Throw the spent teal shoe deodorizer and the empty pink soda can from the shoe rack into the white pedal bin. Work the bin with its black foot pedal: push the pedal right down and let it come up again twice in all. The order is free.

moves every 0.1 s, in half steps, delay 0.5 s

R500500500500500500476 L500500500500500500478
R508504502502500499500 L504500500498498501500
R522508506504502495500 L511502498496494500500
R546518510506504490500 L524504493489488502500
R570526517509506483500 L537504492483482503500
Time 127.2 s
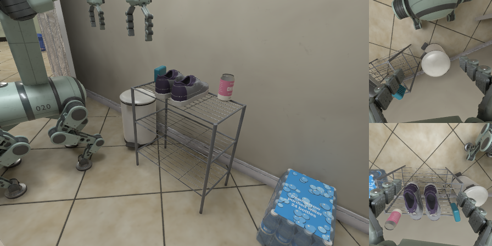C529 R460527452500600500436500577116e411479520 L388531545500600500436500577116e334478610

R589534522513506479500 L548504491480476505500
R597536524516506477500 L551506489477474504500
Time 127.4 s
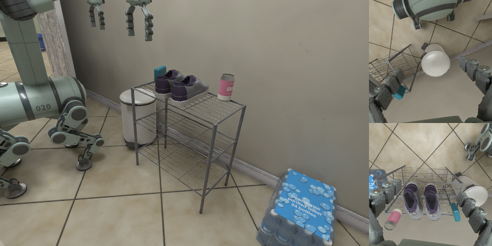C529 R461527452500600500436500577116e411479520 L388531545500600500436500577116e334478610

R601538527516508477500 L553506488477474504500
R601538527515508475500 L554506489477472504500
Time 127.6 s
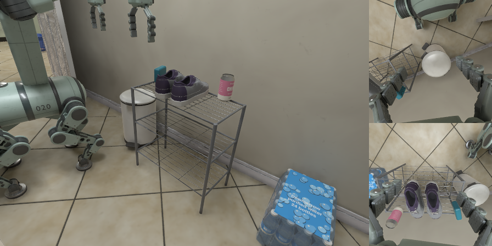C529 R463528453501600501436500577116e412479520 L389531545500600498434501575106e334478610

R600538525515508475500 L555504487475472505500
R600538525515508475500 L555504487474472503500
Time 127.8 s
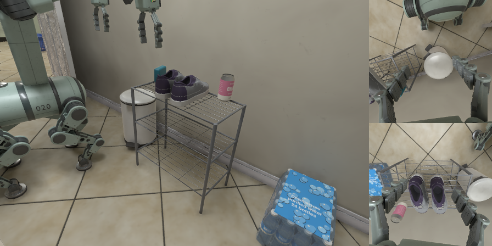C529 R473531455509599505439501579093e414480518 L394531544498600490428506569094e335481610

R603538526515508475500 L556504488476472502500
R603536526514508473500 L554506489477472504500
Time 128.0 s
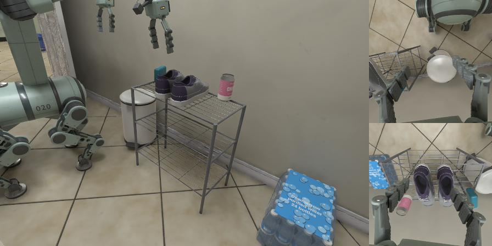C529 R484535458518598511441501581092e416481515 L400532542498598481421510560094e337484609

R602536524514508473500 L554506489477472504500
R602536524515508475500 L554504489476472502500
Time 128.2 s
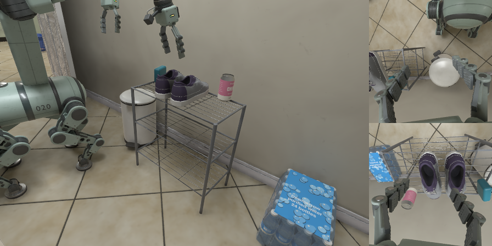C529 R495540461527595516443502582092e419483513 L406533541498596472414513550094e339487609

R599536523515508475500 L556504488476472502500
R592534523514508476500 L556506488477472504500
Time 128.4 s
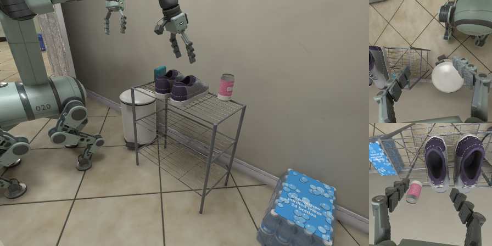C529 R503543463533592520445502584092e422486510 L411533540499594465411515542094e341490608

R573526518511506480500 L554504489477474504500
R548516511508504486500 L550504490479476503500
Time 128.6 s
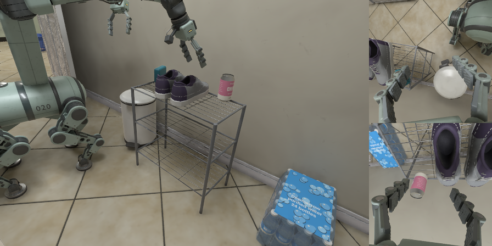C529 R518548466544586525449502586092e424488506 L419534538503589455405517528094e343493607

R526508505505502493500 L538502494483480503500
L525502495489486502500
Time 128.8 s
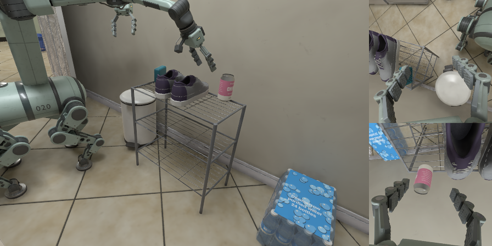C529 R529552469552581528451501587092e427492502 L425534537507585447403518516094e345497606

L513500495495492499500
hold
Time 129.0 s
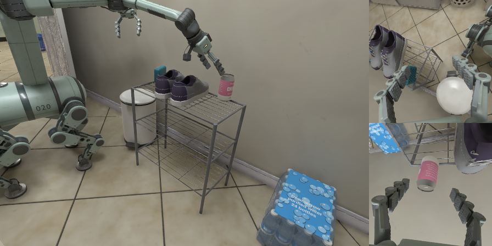C529 R536555471558576530453501588092e430496498 L429535536510581442402517507094e346500605

L501500502
hold
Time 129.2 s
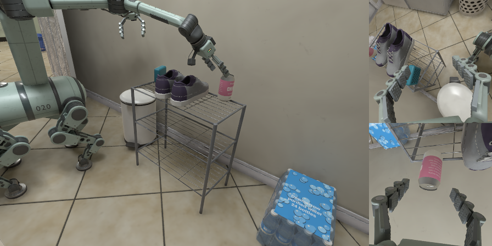C529 R543557473562572532454500589092e432499495 L436535535515575436401514494094e348503603

hold
R505506504
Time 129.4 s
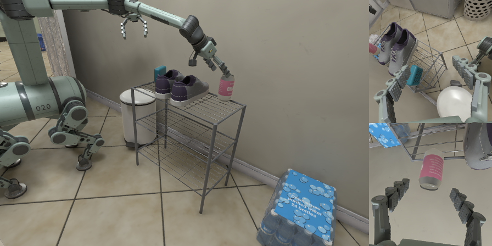C529 R543558473563571532454500589092e432499494 L438535534517573434402514489094e348504602

R511514507
R520528511
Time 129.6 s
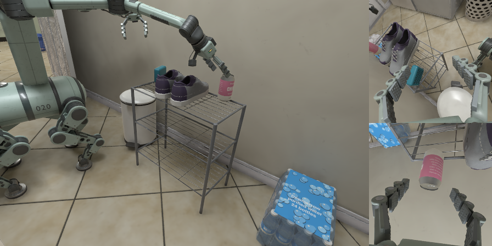C529 R543558473563571532455500589092e432499494 L439535534518573434402514488094e348505603

R532540516
R536544518
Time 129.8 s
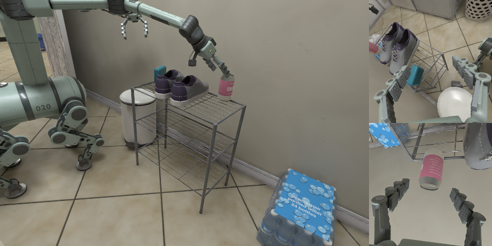C529 R543558473563571532455500589092e432499494 L439535534518573434402514488094e348505603

R536540518499502498468
R530532515
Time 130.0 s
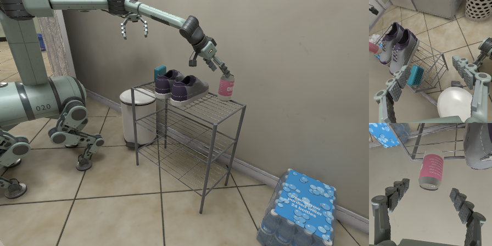C529 R544558473563571532454500589092e432500494 L439535534518573434402514488094e348505603

R522524510
R512514505
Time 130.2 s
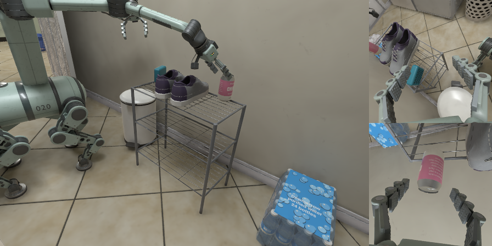C529 R547562475563571532454500589092e433502492 L439535534518573434402514488094e348505603

R504504502
hold
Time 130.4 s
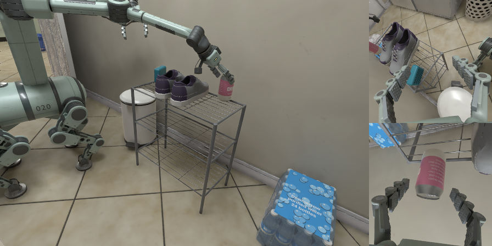C529 R550566476562571532454500589092e434507488 L439535534518573434402514488094e348505603

hold
hold
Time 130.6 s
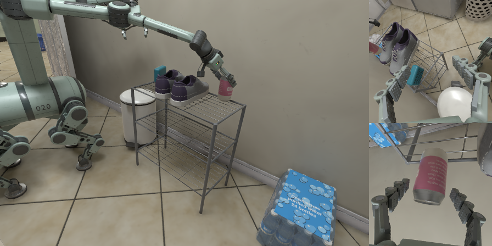C529 R553570478563571531455500589092e435510484 L439535534518573434402514488094e348504603

hold
R500486500500500500496 L506500499497498502500
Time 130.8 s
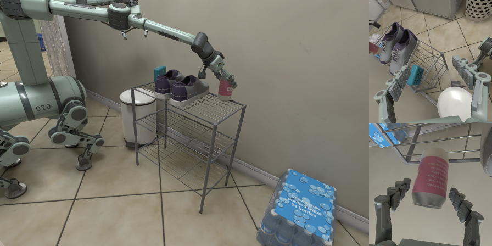C529 R555571479563571531455500589088e435512482 L439535534518573434402514488094e348504603

R498470504 L514502496494494501500
R487448514503496501500 L526502494489486502500
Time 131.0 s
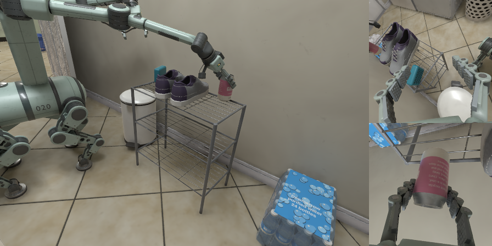C529 R555571479563571531455500589064e435512482 L439535534518573434402514489094e348504603

R476428526504494502500 L538502494483480503500
R462420538504492502500 L546502492480476505500
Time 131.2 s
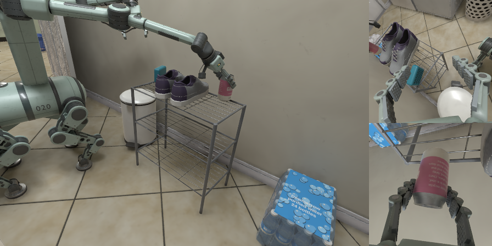C529 R555571479563571531455500589063e435512482 L439535534518573434402514489094e348505603

R449424548505490504500 L551504491477474504500
R437432551506490506500 L552504490479474503500
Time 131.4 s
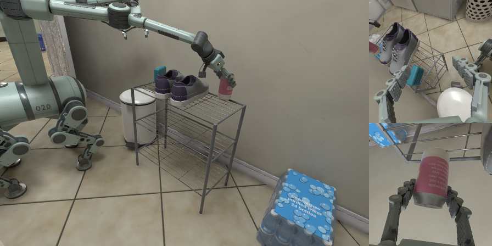C529 R555570479563571531455500589063e435512482 L439535534518572433402514488094e349505602

R427440550506488506500 L553504492479474503500
R417450548506486506500 L552504490477474504500
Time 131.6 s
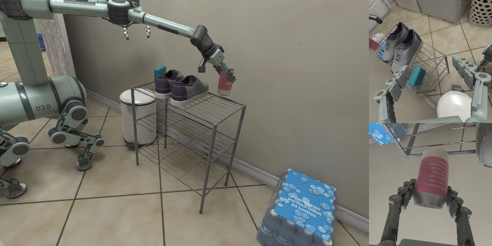C529 R554565480563570533454500589063e435508485 L442536533521570431402512483094e349506601

R413460546505486509500 L551504491477474504500e510516485
R408468545505486509500 L550502490480474502500
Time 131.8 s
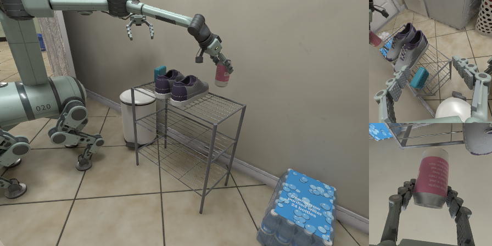C529 R550556484562570536452498588063e433501491 L447536533526565428404508473094e350509600

R403476540503484510500 L544502493483476503500
R399482538504484511500 L530502496487484501500
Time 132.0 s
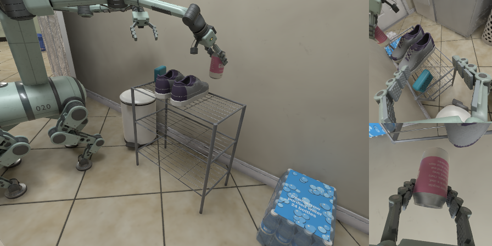C529 R541547491559570540448494585063e429494499 L454537531533558425408503461094e352511598

R398486536504486511500 L520502498491490501500
R398488536503486510500
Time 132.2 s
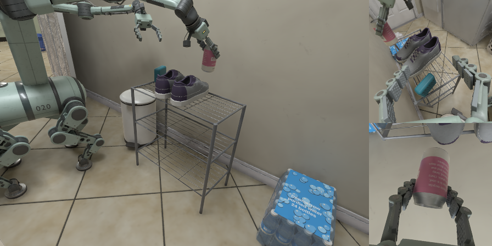C529 R532541496555570545444492582063e424488506 L460537530539552424412497452094e353514596

R401488537503484510500
R407488536504484511500
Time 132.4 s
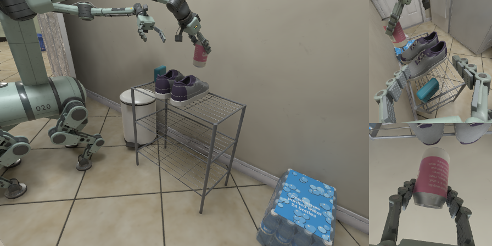C529 R524539500552571548441489580063e419483512 L464537529544548424416494447094e354515594

R414488532503486512500
R437492523502490508500
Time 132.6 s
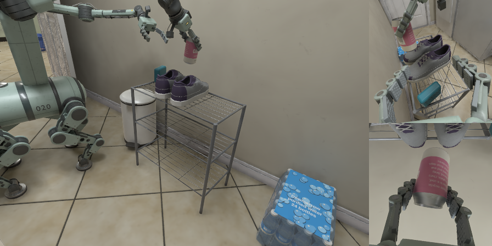C529 R510536505546572552437485576063e413479518 L468538529549543425420489441094e355517592

R461496513500494504500 L500500500
R483500507
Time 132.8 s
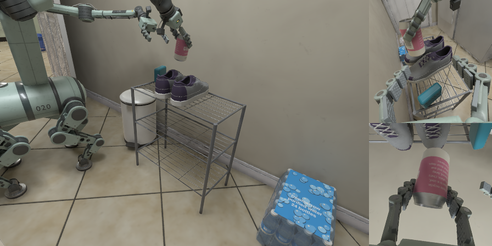C529 R499534509541572555433483572063e407476523 L469538529550543425421488440094e355517592

R495500503501498502500
hold
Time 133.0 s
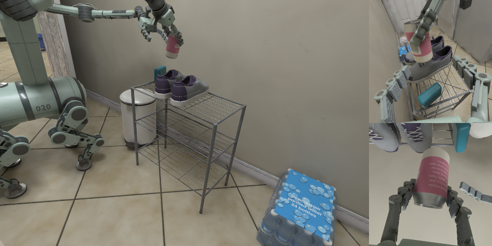C529 R489533512536573559430479569063e402473526 L469538529550543425421488440094e355517592

hold
L505504493
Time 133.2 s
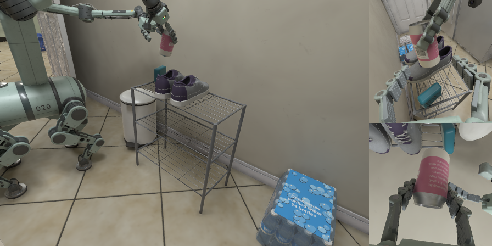C529 R483532514533573560429477567063e397471529 L469538529550543425421488440094e355517592

L512510481
L522520466
